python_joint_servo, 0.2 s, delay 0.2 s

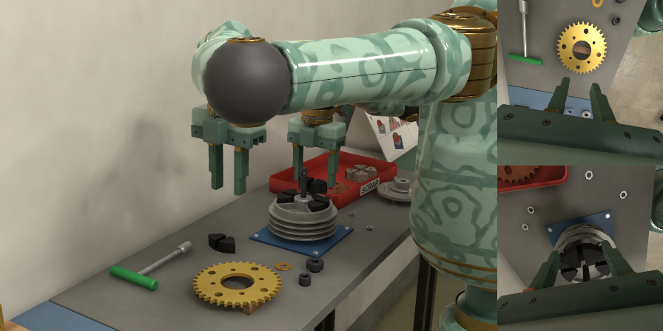R joints 54 16 -64 106 109 -141 -141, 388 -43 954, 0 1 -100, -100 0 0, 67. L joints 96 72 -94 128 122 -106 -1, 359 305 1051, 0 0 -100, -100 1 0, 34. Torso joints 391. Base. Camera -196 1081 1402, 53 -79 -32, -83 -56 0
right.servo_j([0.944, 0.285, -1.116, 1.857, 1.901, -2.461, -2.457])
right.gripper.move(0.067)
left.servo_j([1.672, 1.254, -1.634, 2.238, 2.130, -1.851, -0.010])
left.gripper.move(0.034)
torso.move(0.391)
base.move(0.000, 0.000, 0.000)

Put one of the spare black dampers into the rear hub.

right.servo_j([0.911, 0.277, -1.105, 1.841, 1.854, -2.449, -2.492])
right.gripper.move(0.060)
